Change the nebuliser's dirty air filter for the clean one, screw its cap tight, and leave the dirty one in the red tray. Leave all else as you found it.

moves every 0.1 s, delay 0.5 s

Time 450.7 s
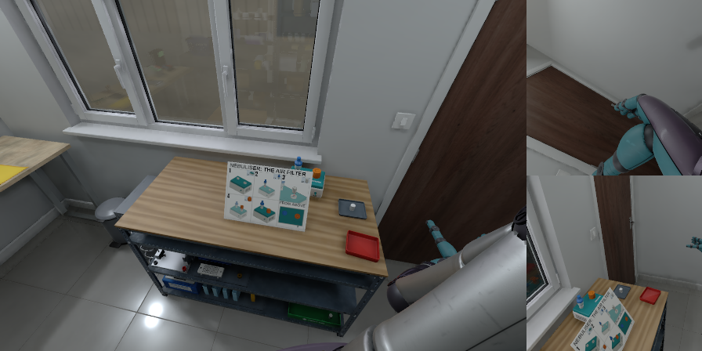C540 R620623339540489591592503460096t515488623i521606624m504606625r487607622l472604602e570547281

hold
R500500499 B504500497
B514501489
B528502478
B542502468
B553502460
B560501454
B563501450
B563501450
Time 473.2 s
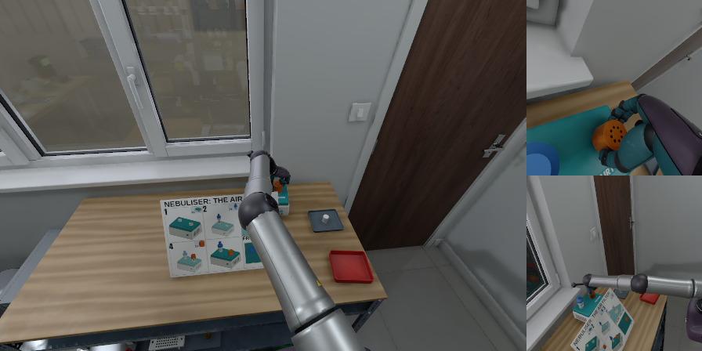C540 R515681449500600500577500564042t516516625i524573626m506574626r490540566l479539560e494607343

R500499498500439501500m500484495
R501499499500438502500r500500497
R502498499501439502500r500501497l500500498
R503498499501452502500
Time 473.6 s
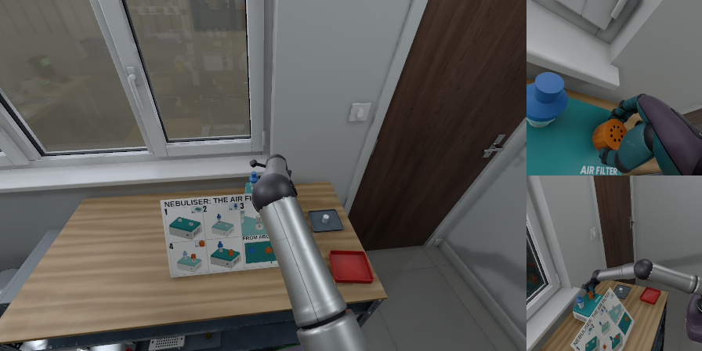C540 R515682449500600499524501597039t516519624i524573625m506574625r490540563l479539557e506590342

R503498499501471502500
Rt503529492i499486497m499485495r500501498l500501498
hold
hold
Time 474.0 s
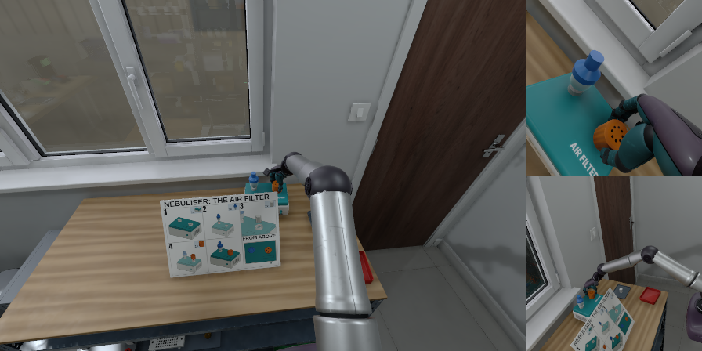C540 R514681448502600499456502590039t514519624i524572625m506574625r490540560l479539555e536591346

Rr500501499l500501499
R501499498
Rt501526493
Rt500513498i499493499m500493498
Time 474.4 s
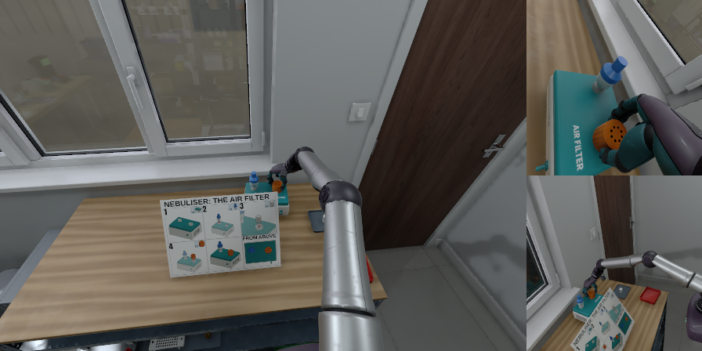C540 R515681448501600500423501564039t515518625i524572625m507573625r490541558l479539553e544604349

Rt500499500i500501500m500500501r500499500l500499500
Rt500498500i500502500m500502500
Rt500496500i500504500m500504500
R501499499500513500500t500492500i500509500m500509499r500499502l501500502
R500499499500532500500t499493500i499508500r500501504l501499505
R500499499500549499500t499496500i499505500m500504500r500500505
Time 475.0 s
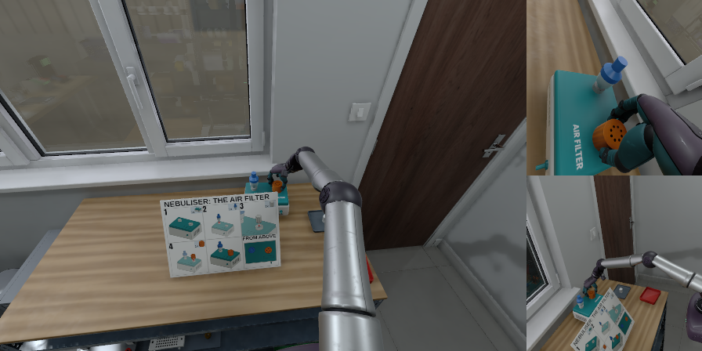C540 R515681448500600500423500563039t516519624i525573626m506573625r490542556l478541551e544604349

R499500497500557499500t499500500r500499503
R500500498500560500500r499500502l500500502
R501499499501560500500i500499500r500500502l500500502e402488487
R502497500501560499500r500500502
R501495501502560498500r500500502l500500502
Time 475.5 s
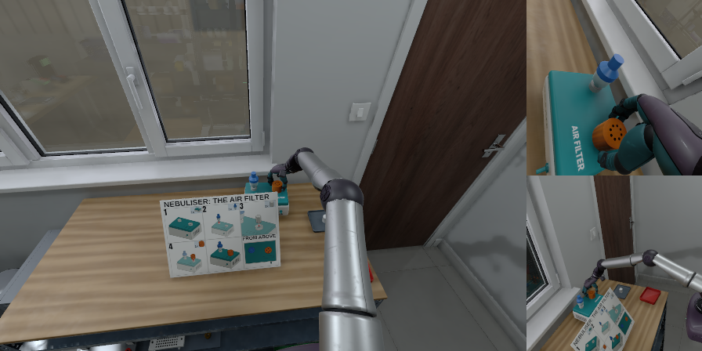C540 R515681448500600499432500573056t516511625i525582626m506582625r490541558l479540553e544600348

R499494501502560498500r500500502
R497495501502558498500r500500502l501500502
R497496500501556499500
R498499499500542499500r500499501
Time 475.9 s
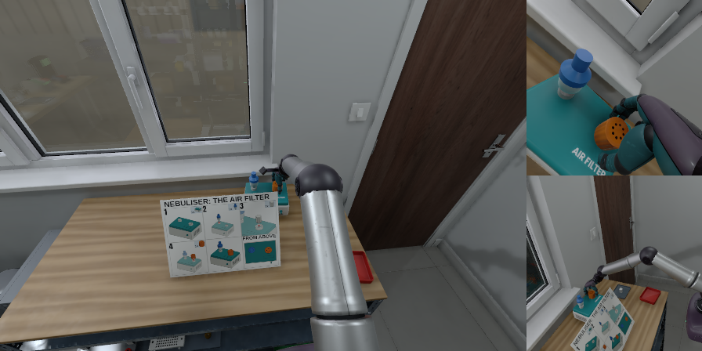C540 R515682448499600498492502600057t515511625i524583626m506583626r490541562l478539557e523587344

R499500498500525499500
hold
hold
hold
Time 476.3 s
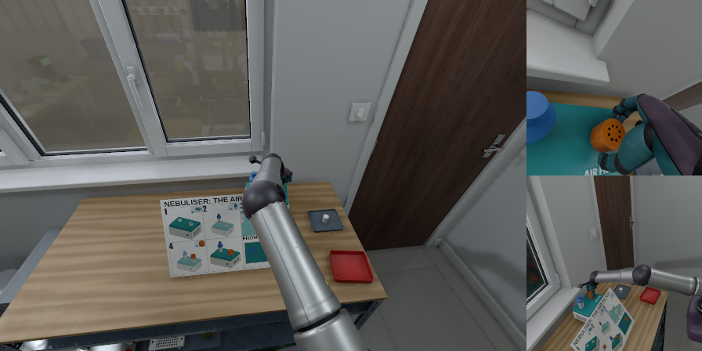C540 R516681448499600499551501586056t515511625i524582626m506583626r490541564l478539559e496598341

hold
hold
Rt500502500i500498500m500497500
Rt500505500i500495500m500495500
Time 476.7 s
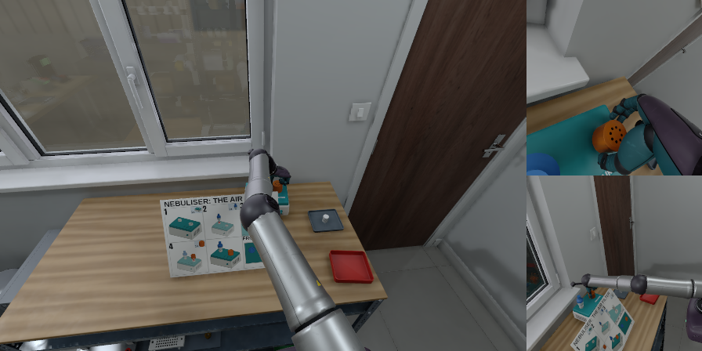C540 R515681449500600500584500554056t515511625i524582626m506583626r490540566l479539560e495610344

R501499498500499500500m500495500
Rt500504500i500494500m500494500
Rt500504500i500494500m500494500
R501499499500496500500t500504500i500494500m500494500
R501499499500481500500t500500499i500498500m500499500
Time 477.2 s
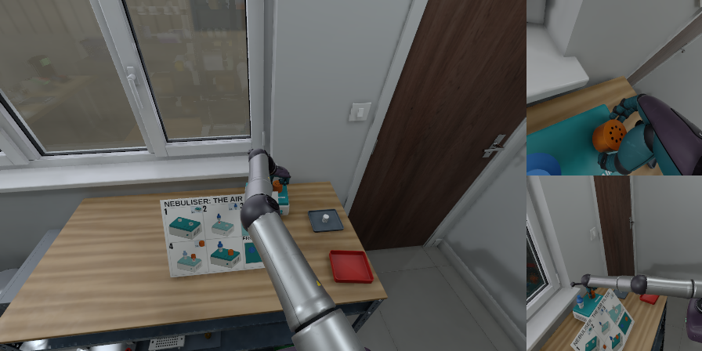C540 R515681449500600500584500554054t515512625i524581626m506581626r490540566l479539560e495610344

R501499499500462500500t500510498i499495499m500495498r500500499l500500499
R501499498500448501500t501522496i499490498m500491497r500500497l500500497
R501500498500442501500t502530492i498486496m500487495
R501500498500441500500t502528493r500500497l501500497
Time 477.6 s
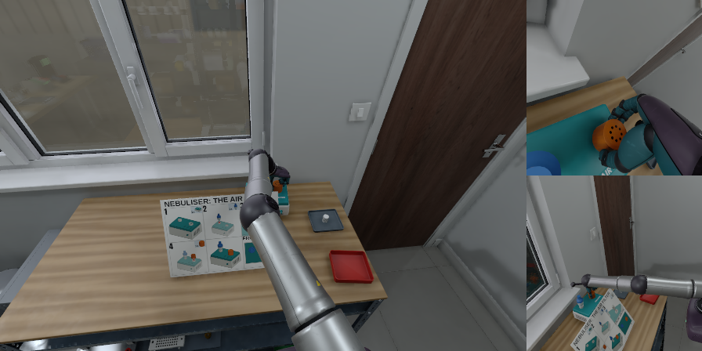C540 R515681448500600500584500555044t515516625i524575626m506575626r490540566l479539560e495610344

R501500498501441500500t502529492i498483496m500485495r500500497l501501497
R500500498501441500500
R500499498500440501500m500485496r500500497l500500498
R500499499500439501500t501528493r500500497l500500498
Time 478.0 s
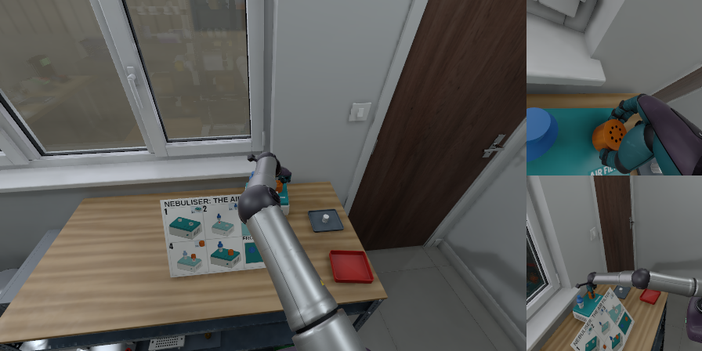C540 R516681449500600499560501580041t515518624i524573626m506573625r490540565l479539559e495600341

R501498499500442502500
R501498499500445502500
R502499498500458502500t504529492i498485496r499501499l500501498
R503499498500475502500
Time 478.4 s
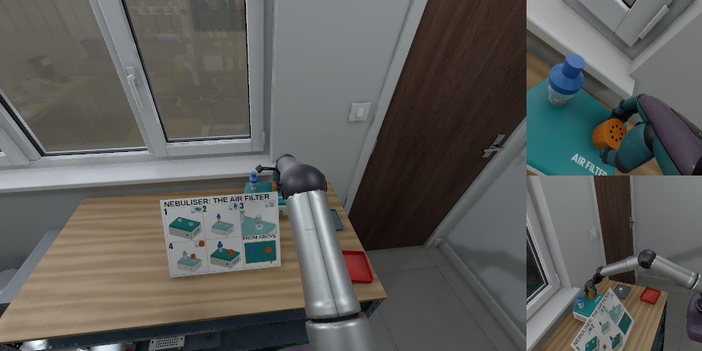C540 R515681449501600499496501600039t516519624i524574625m506573625r491540561l479540555e519587344

hold
Rt502526493i499487497m500489496r500501499l500501499
Rt501521496i499488498m500490497
R501499498t501523494i499487497m500488496r500501499
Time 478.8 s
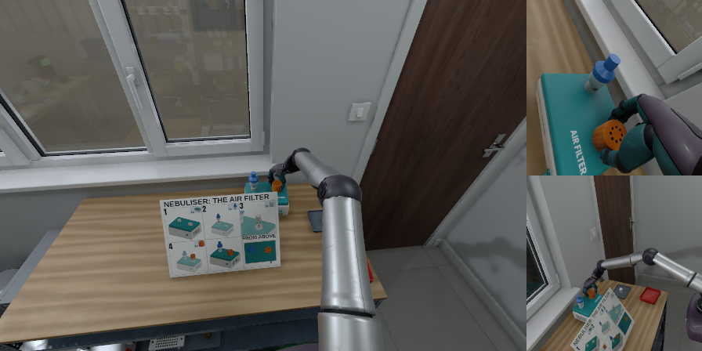C540 R514681449501600499429501570039t514518624i524572625m506572625r491540558l479540553e542598348

Rt501518496i499490498m500491497
Rt500505499i499497499m500497499
Rt500499500i500501500m500501500r500499501
Rt500496500i500503500m500503500
